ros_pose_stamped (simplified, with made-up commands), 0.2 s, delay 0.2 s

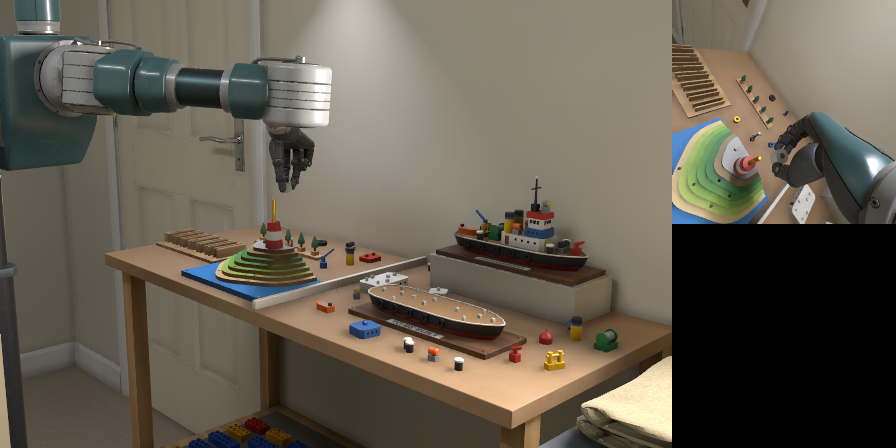R 495 -139 1002, -1 0 -100, 91 40 -1, 16, tips 14 28 125, 24 59 126, 6 60 125, -10 43 56, -22 42 51. Base. Camera -616 -1377 1279, 70 69 -21, 70 -71 0
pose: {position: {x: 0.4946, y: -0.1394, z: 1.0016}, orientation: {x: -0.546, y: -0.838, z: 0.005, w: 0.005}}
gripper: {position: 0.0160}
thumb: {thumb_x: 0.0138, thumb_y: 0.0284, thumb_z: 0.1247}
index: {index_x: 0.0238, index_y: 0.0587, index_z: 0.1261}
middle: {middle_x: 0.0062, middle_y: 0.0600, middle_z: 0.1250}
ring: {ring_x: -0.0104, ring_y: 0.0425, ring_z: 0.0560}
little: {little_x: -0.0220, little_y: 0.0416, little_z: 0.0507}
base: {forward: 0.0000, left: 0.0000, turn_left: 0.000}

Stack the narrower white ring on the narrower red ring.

pose: {position: {x: 0.4762, y: -0.1228, z: 1.0012}, orientation: {x: -0.523, y: -0.852, z: 0.005, w: 0.007}}
gripper: {position: 0.0010}
thumb: {thumb_x: 0.0167, thumb_y: 0.0437, thumb_z: 0.1206}
index: {index_x: 0.0216, index_y: 0.0482, index_z: 0.1226}
middle: {middle_x: 0.0061, middle_y: 0.0551, middle_z: 0.1230}
ring: {ring_x: -0.0106, ring_y: 0.0426, ring_z: 0.0560}
little: {little_x: -0.0216, little_y: 0.0415, little_z: 0.0507}
